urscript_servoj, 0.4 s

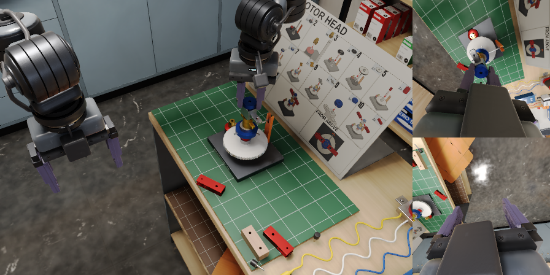R joints -17 7 -18 119 7 -101 12, 313 -168 1127, 0 0 -100, 0 -100 0, 94. L joints -24 10 -2 111 -70 -81 -142, 233 210 1042, 0 0 -100, 61 79 0, 31. Torso joints 785. Base. Camera 728 -167 1619, -58 31 -75, 48 88 0
servoj([-0.2944, 0.1247, -0.3137, 2.0850, 0.1210, -1.7682, 0.2175]) # right
rq_move(0) # right
servoj([-0.4156, 0.1755, -0.0266, 1.9415, -1.2302, -1.4159, -2.4730]) # left
rq_move(172) # left
set_torso([0.785])
set_base([0.000, 0.000, 0.0000])

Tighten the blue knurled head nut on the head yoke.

servoj([-0.4146, 0.1764, -0.0274, 1.9410, -1.2334, -1.4158, -2.4765]) # left
rq_move(142) # left
set_base([0.000, 0.000, 0.0001])
